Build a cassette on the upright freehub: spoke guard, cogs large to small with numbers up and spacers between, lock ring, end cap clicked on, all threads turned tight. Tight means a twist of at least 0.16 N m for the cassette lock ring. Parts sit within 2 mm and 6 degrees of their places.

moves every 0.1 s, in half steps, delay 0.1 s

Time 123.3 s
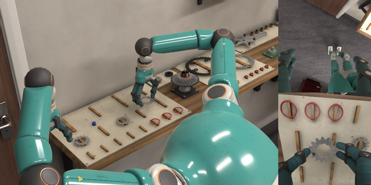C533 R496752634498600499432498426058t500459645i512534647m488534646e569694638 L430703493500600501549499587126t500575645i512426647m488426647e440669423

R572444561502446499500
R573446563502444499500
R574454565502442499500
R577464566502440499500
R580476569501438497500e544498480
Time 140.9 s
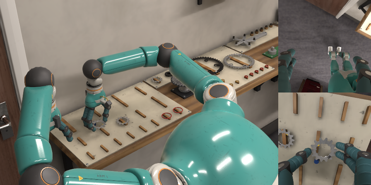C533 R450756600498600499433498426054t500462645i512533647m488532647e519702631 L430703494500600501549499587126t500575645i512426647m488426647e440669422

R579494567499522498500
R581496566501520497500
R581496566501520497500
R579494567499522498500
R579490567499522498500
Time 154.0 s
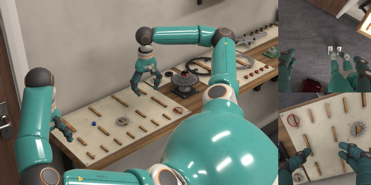C533 R493745634499600499411499455063t500460646i512540647m488540647e568693638 L430703493500600501549499587126t500575645i512426647m488426647e440669423

R428532439500480500500
R428532439500480500500
R434534442501480502500
R456536461501486502500
R478538481e473512499
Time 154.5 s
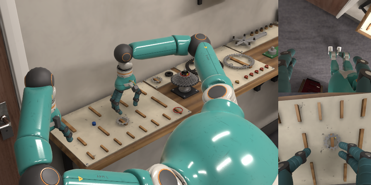C533 R474753618499600499421499439063t500460646i512540647m488540647e545699640 L429703493500600501549499587126t500575645i512426647m488426647e440669423

R493524494498498501500e493504499
R497508499
hold
hold
R499516498
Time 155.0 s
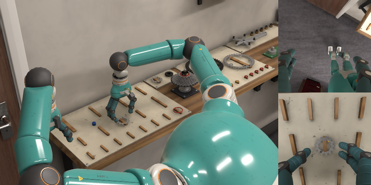C533 R471759615499600499423498436063t500460646i512540647m488540647e542701639 L430703493500600501549499587126t500575645i512426647m488426647e440669423

R497532499
R497532499
R497522499
hold
R500502500
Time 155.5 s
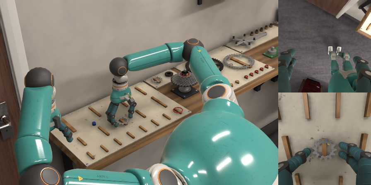C533 R470765615499600498423498436063t500460646i512540647m488540647e541704640 L429703493500600501549499587126t500575645i512426647m488426647e440669423

Rt500504500i500496500m500496500
Rt500505500i500495500m500495500
hold
Rt500505500i500495500m500495500
Rt500505500i500495500m500494500
Rt500505500i500495500
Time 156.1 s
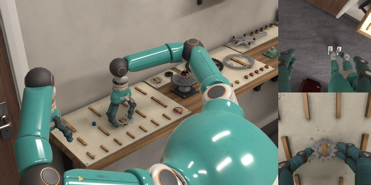C533 R470765615499600499423498436055t500463646i512535647m488535647e541704640 L430703493500600501549499587126t500575645i512426647m488426647e440669423

Rt500501500i500499500m500499500
Rt500504499i500498499m500498499
R500502500t500507499i500495499m500495499
Rt500509498i500494498m500493498
Ri500494499
R500500500t500509499i500494499
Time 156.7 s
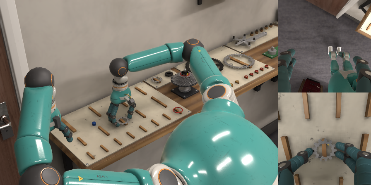C533 R470765615499600499423498436051t500465645i512532647m488532647e541704640 L430703493500600501549499587126t500575645i512426647m488426647e440669423

R500498500
R500494500
R500492500
Rt500508498i500493499m500493499
Rt500506499i500494500m500494500
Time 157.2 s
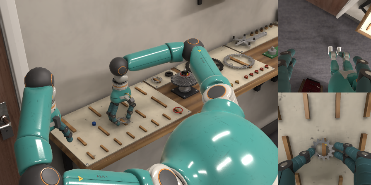C533 R470764615499600499423498436040t500472645i512528646m488528646e542704640 L430703493500600501549499587126t500575645i512426647m488426647e440669423

Ri500495500m500495500
Rt500502501i500497501m500498501
Rt500502502i500497501m500498501
Ri500497501m500497501
Rt500503501i500496501
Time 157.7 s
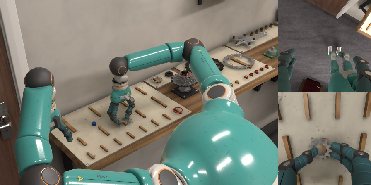C533 R470764615499600499423498436029t500477645i512523646m488523646e542704640 L430703493500600501549499587126t500575645i512426647m488426647e440669423

Rt500505500i500495500m500496500
Rt500506500i500494500m500495500
Rt500505500i500494500m500495500
Rt500496500i500504500m500503500
Rt500486500i500514500m500513500
